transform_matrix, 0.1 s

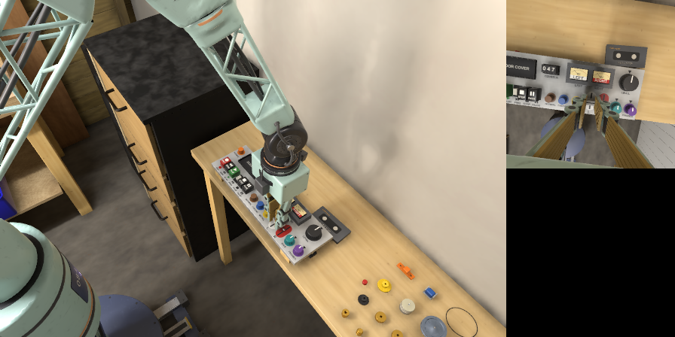R 669 -195 62, 0 0 -100, 3 -100 0, 20. Base. Camera 331 -625 947, 33 54 -78, 84 -55 -2
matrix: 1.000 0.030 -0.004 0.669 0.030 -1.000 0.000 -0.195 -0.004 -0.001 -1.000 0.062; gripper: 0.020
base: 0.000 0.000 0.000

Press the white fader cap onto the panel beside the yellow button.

gripper: 0.035
